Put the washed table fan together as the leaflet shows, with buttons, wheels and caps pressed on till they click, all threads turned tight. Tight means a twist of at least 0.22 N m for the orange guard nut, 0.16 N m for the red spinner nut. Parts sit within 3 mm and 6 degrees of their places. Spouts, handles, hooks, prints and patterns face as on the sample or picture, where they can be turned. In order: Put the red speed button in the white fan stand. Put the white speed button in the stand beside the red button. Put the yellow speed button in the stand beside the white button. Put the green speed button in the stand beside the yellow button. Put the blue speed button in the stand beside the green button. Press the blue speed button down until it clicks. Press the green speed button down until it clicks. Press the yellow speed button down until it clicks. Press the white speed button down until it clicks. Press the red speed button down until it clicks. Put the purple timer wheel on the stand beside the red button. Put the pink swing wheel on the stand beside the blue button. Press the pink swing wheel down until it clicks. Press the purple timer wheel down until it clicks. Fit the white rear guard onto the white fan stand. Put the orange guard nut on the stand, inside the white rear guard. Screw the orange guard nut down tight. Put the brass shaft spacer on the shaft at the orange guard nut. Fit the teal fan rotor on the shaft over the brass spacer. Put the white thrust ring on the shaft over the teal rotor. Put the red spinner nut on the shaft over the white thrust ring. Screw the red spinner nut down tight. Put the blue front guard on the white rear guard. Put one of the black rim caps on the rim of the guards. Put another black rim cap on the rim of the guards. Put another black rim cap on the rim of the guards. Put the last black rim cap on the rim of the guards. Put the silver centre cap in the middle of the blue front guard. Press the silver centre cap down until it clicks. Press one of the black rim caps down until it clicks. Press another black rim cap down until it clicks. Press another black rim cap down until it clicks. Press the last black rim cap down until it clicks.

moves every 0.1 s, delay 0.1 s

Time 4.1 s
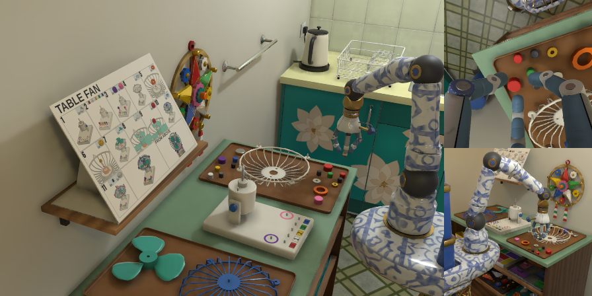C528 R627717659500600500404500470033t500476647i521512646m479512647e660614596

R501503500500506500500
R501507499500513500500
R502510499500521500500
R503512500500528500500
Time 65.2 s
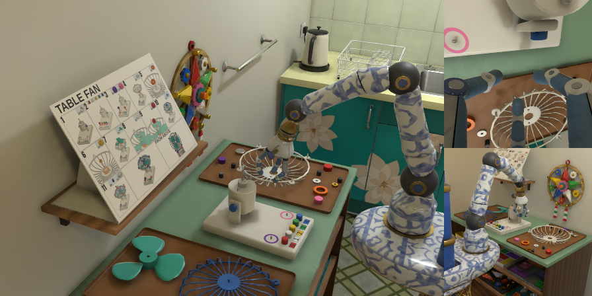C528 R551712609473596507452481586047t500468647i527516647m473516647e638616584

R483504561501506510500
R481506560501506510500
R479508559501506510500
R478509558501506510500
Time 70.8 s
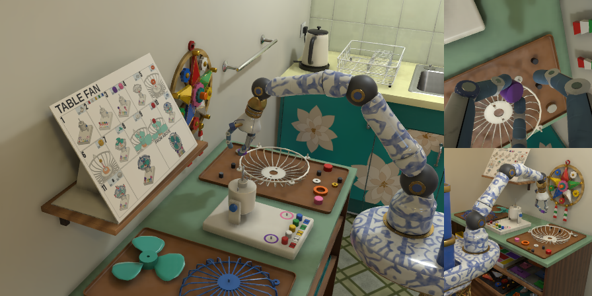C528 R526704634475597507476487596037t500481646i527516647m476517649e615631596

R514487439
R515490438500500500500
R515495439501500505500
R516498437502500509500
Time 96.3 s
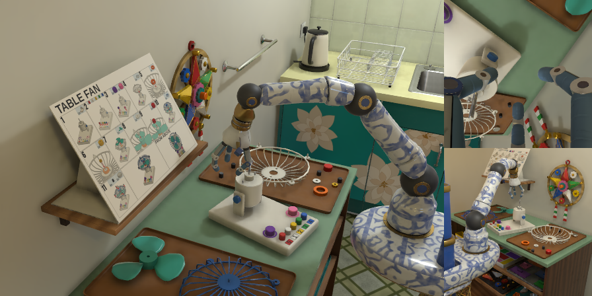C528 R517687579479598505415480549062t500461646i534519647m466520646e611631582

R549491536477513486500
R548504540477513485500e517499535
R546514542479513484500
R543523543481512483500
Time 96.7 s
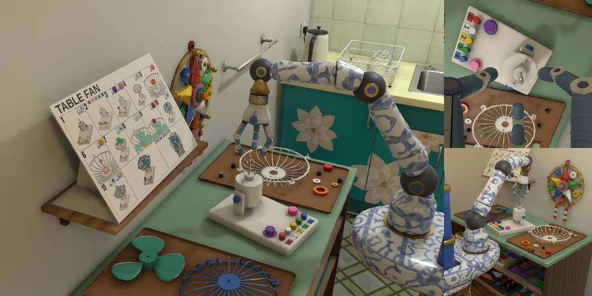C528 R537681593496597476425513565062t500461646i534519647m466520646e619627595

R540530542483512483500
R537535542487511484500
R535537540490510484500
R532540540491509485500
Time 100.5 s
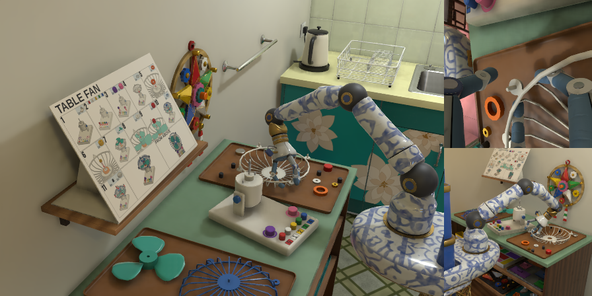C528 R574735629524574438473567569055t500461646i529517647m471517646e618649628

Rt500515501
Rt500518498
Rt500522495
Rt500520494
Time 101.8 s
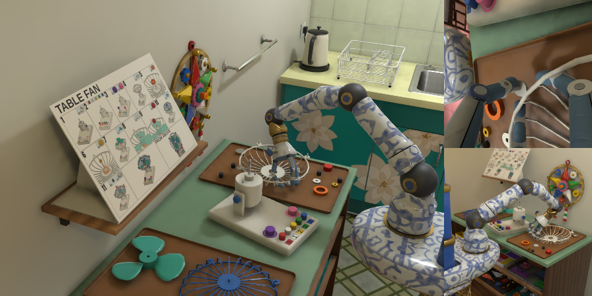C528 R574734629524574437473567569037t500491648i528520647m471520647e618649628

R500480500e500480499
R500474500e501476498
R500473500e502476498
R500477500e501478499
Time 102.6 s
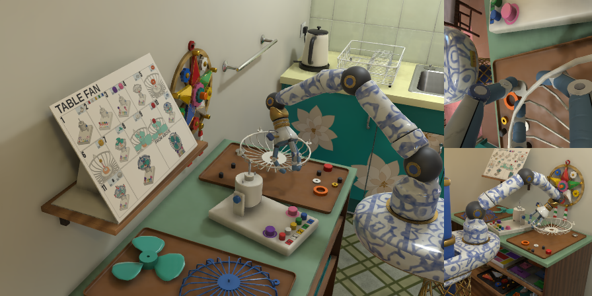C528 R574718629524574437473567569037t500491648i528520646m471520647e618634627

R500481500e500480500
R500488500e499484501
Re499492501
hold
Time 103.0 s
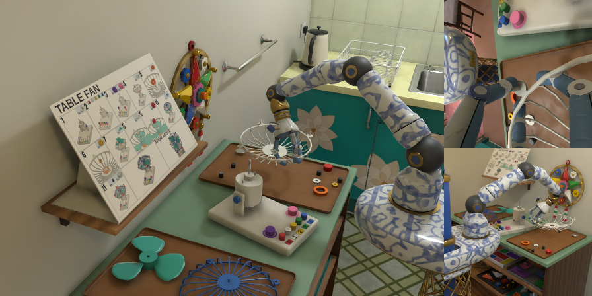C528 R574710629524574437473567569037t500491648i528520646m471520647e618626628

hold
hold
hold
R500490500499500499500
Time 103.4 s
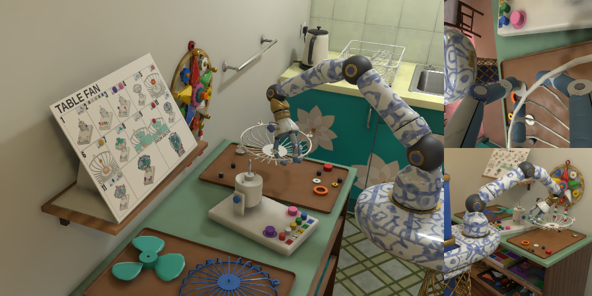C528 R574710629524574437473567569037t500491648i528520646m471520647e618626628

R499480498498500498500
R498470491
R496464482500500499500
R493463472500500500500
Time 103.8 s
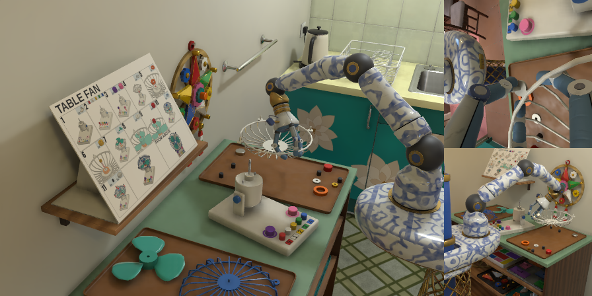C528 R573701626526572436475569567037t500491648i528520646m471520647e618623626

R490464466
R488466462
R486468460500501500500
R483471459500502500500
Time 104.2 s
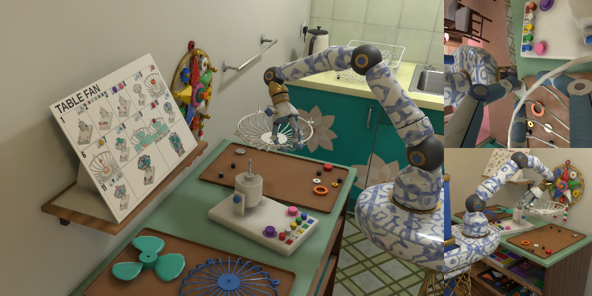C528 R569686611526572436475569567037t500491648i528520646m471520647e620614617

R481474460500504500500
R479476459500505500500
R478478459500505500500
R476480459500505501500
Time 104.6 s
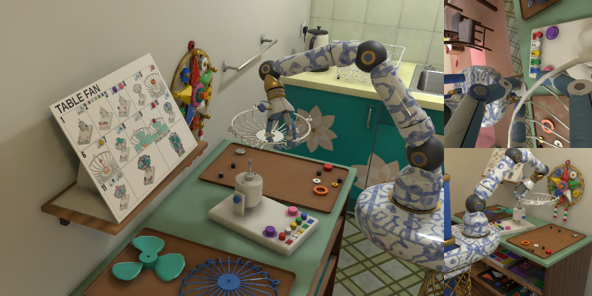C528 R561675593523572434479570569037t500491648i528520646m471520647e621608608

R475481459500506501500
R474483459500506501500
R472486458500506501500
R471490458500506500500
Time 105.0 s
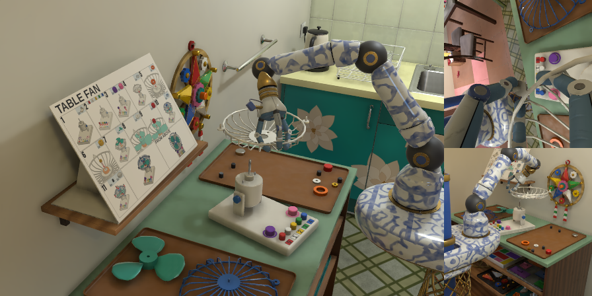C528 R551668575517572432484570570037t500491648i528520646m471520647e618606601

R472495460500506500500
R475505465501505501500
R480515473501504501500
R488519486
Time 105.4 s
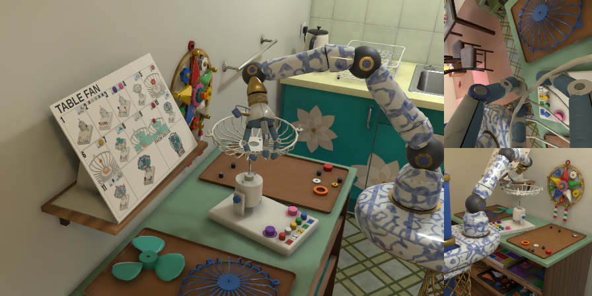C528 R540668558513572431489570571037t500491648i528520646m471520647e613608596

R496518497
R500511501
hold
hold
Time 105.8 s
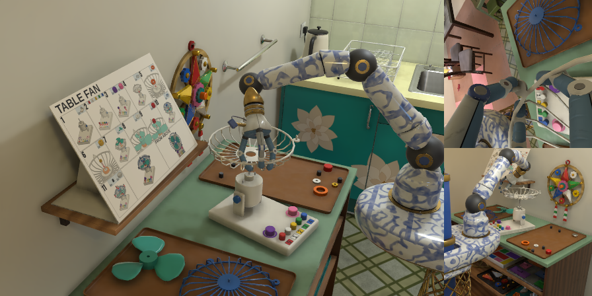C528 R538674556512571431490570571037t500491648i528520646m471520647e610611595

hold
R499508502
R499518503500501501500
R499526503
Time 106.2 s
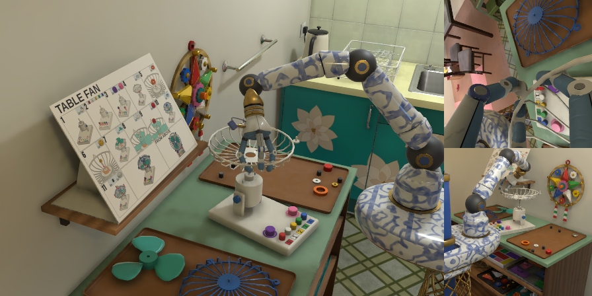C528 R538676556511571431490570571037t500491648i528520646m471520647e609611595

R500529502
R500528501
R500523500
R501513500
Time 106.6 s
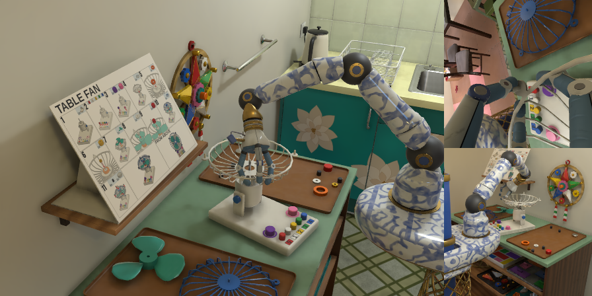C528 R537688557510571430490571570037t500491648i528520646m471520647e607614597

hold
hold
hold
R500504500501499500500
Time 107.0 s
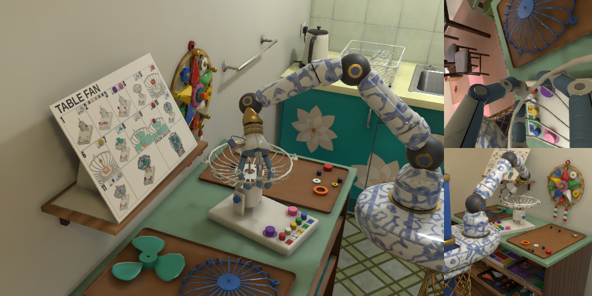C528 R537690556510571430490570570037t500491648i528520646m471520647e606615597

R500508500
R500510500
R501509500
R501509501
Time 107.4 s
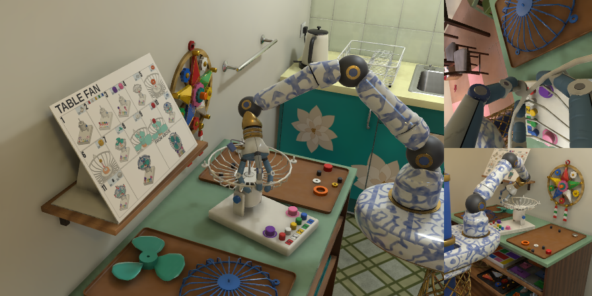C528 R537694556511571431490570570037t500491648i528520646m471520647e605616598

R500509501
hold
hold
hold
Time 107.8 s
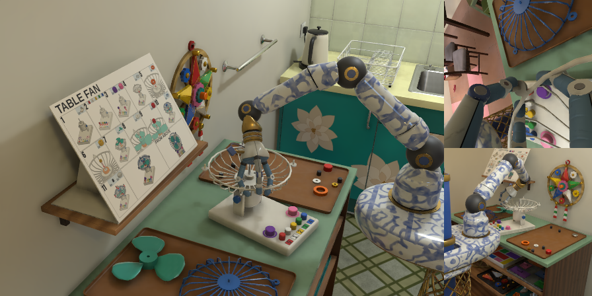C528 R537697557511571431490570570037t500491648i528520646m471520647e604617598

R500500500t500493498i502494500m499494499
Rt500490498i503491500m499492498
Rt500490497i504489500m498490497
Rt500490496i504491500m498492498
Rt500490496i504494500m497496500
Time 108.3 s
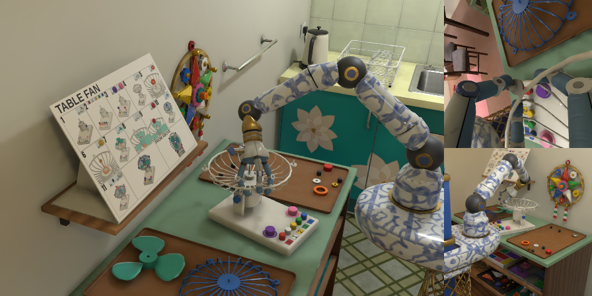C528 R537697557511571431490570571040t500481646i529515646m471514645e604617598

Rt500482500i504499500m496501502
Rt500481504i504503501m495506504
hold
Rt500495503i500503500m500502500
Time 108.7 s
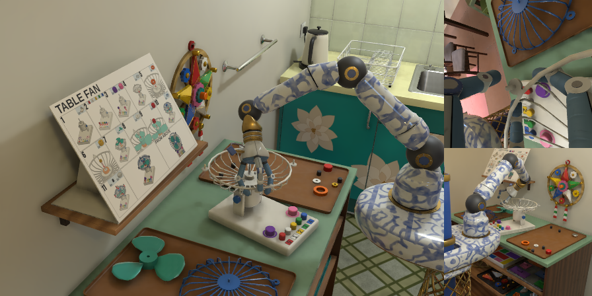C528 R537697557511572431490570571053t500463645i529514647m471515647e604617598

Ri500503499m502500498
Rm503499497
Ri500500499m502498497
R500500501i500498500m500497498
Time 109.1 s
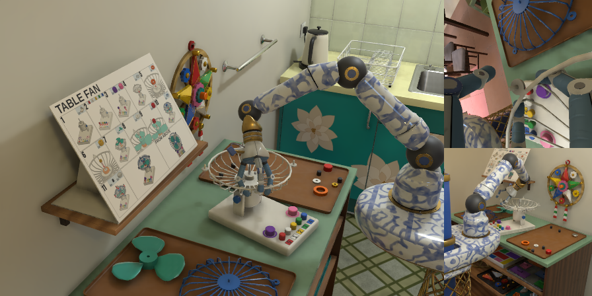C528 R537697557511572431490570571058t500458648i529519646m472518646e604617598

R499501508503500501500i500496500m498497500
R498500515504501501500i500497501m496497503
R498490515503501501500i500499501m497499504
R499479513i500501500m499502502
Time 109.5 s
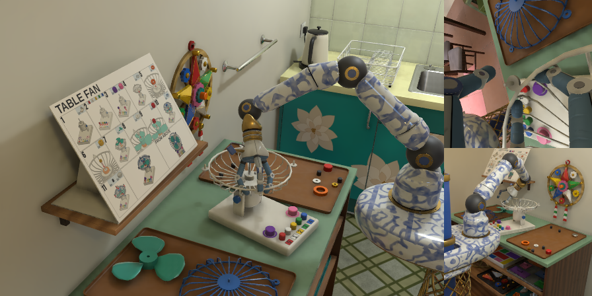C528 R537697560510574433489568573057t500458648i529516646m470515645e604617598

R500475508t500500499i500501500m502502500
R500477504t500501499m502502499
R499485501
hold
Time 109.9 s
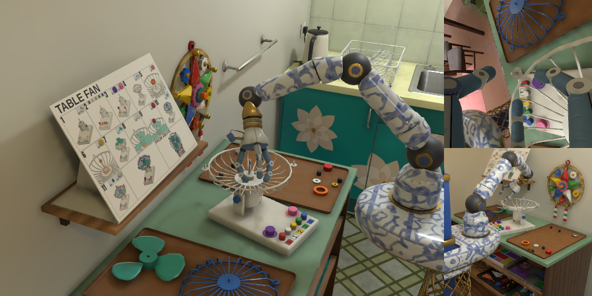C528 R536688564509575434489567574057t500458647i529517647m470516647e607614598

R500500500
hold
R500500502501500500500t500501500i505503500m495503500
R499502508505500500500t500496500i510506500m490506500
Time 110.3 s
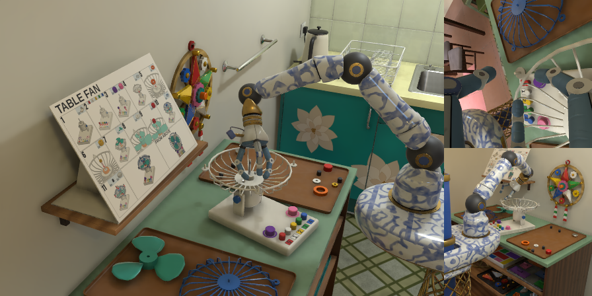C528 R536687564509575434489567574057t500459647i529517647m471517647e607614598

R499504515509500501500t500490500i514508500m486508500
R498504518512500502500t500485500i516509500m484509500
R498503518513500502500t500483500i516510500m484509500
R498502516514500501500t500483500i516510500m484509500
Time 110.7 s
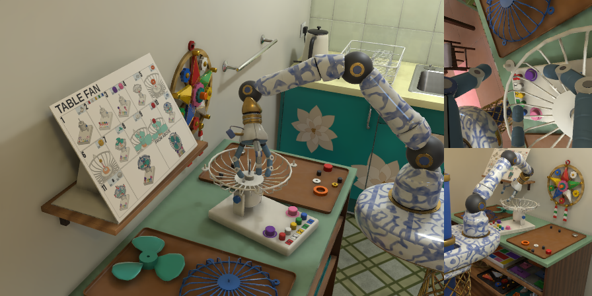C528 R536688569508582443488558581084t500449647i543524647m457525647e608613596

R499503516514500501500t500482500i516509500m484509500
R499503516514500502500t500483499i516509499m484509499
R498503518514500502500t500487500i513507499m487508499
R498503518514500501500t500491499
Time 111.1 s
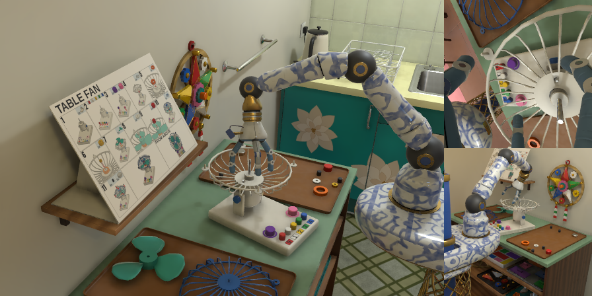C528 R535690577505592460487540591130t500427647i563536647m437536647e609611592

R498505519514500501500t500496500e501497495
R498507519514500502500
R498508519514500502500
R498512517514500502500
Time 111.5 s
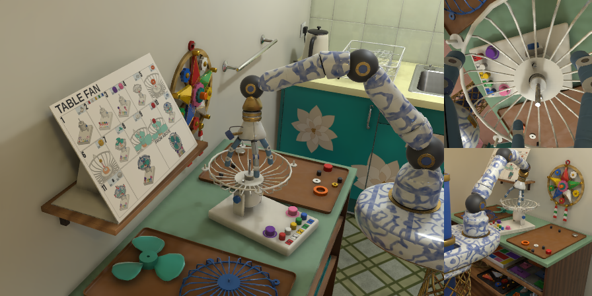C528 R533693586503598480486521597142t500418646i571541646m429541646e609609590

R498516515513500502500
R499518511510500501500
R500517505507500500500
R500511501
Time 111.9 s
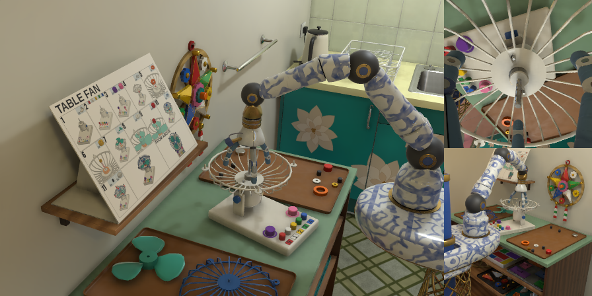C528 R532699592500600497486503599142t500418647i571541646m429541646e608609586

R500504499
hold
hold
R501507499
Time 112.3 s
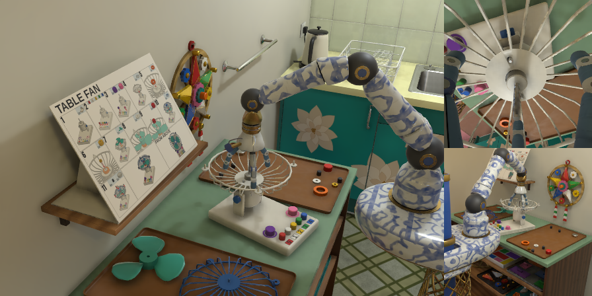C528 R532702593500600500486500599142t500418647i571541646m429541646e608610585

R502514498
R502515499
R501512500
R501507500
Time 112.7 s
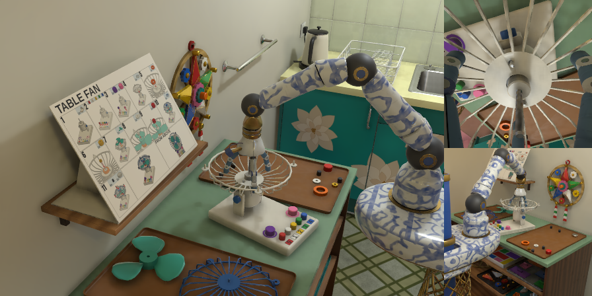C528 R533707592500600500486500599142t500418647i571541646m429541646e607611585

hold
R500500500
hold
Rt500503500i497498500m503498500
Rt500509500i492496500m508495500
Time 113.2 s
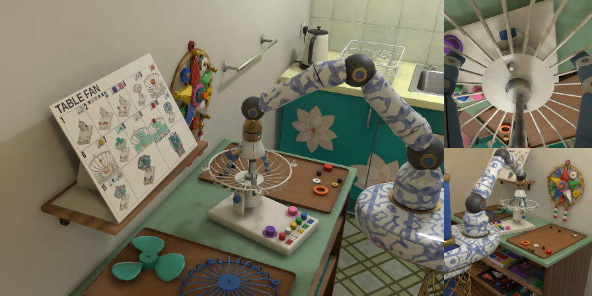C528 R533709592500600500486500599142t500418647i571541646m429541646e606611585

Rt500512500i489494500m510494500
Rt500511500i490494500m510494500
Rt500508500i490494500m510494500
Rt500506500i490494500m510494500
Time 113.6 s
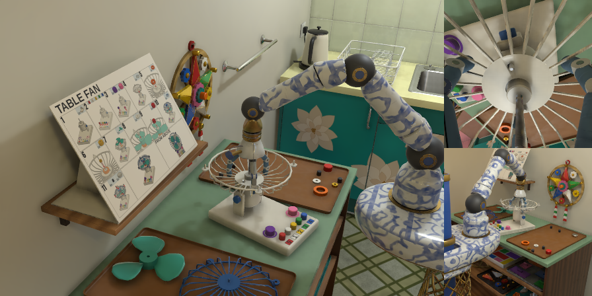C528 R533709592500600500486500599122t500431647i559534646m441535647e606611585

Rt500506500i495497500m504497500
Rt500507500i495497500m505497500
Rt500508500i494497500m505497500
Rt500503500
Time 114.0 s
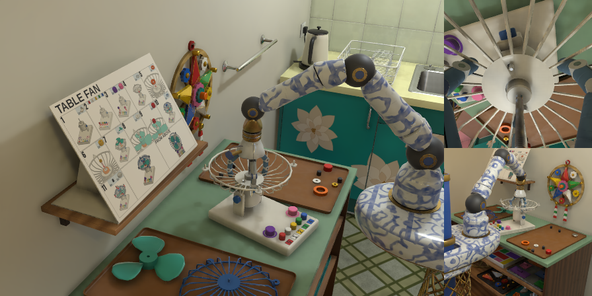C528 R533709592500600500486500599113t500436646i556532646m444532646e606611586

Rt500503500i495497501
Rt500504500m505497501
hold
hold
Rt500505500
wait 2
Rt500503501m504497501
Rt500506501i491494501m509494501
Rt500510501i486491501m514491501
Rt500511501i486492501
Ri487492500m513492500
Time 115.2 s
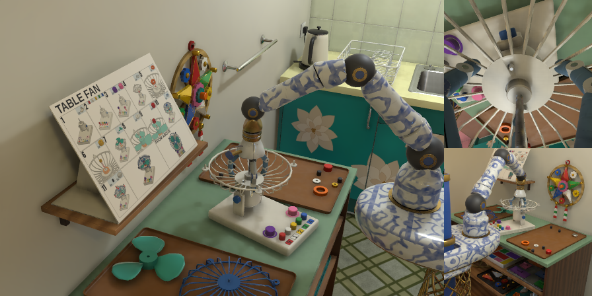C528 R533709592500600500486500599105t500439647i552530647m448530647e606611585

Rt500510500
Ri488493500m512493500
Rt500511500i487493500m513493500
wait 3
Rt500511500i487492500m513492500
hold
hold
R500500500
R500501501
hold
Rt500509500i488493500m511493500
Rt500508500i490494500m510494500
Ri491494500m509494500
Rt500507500i492495500m508495500
hold
R499501500500501500500t500506500
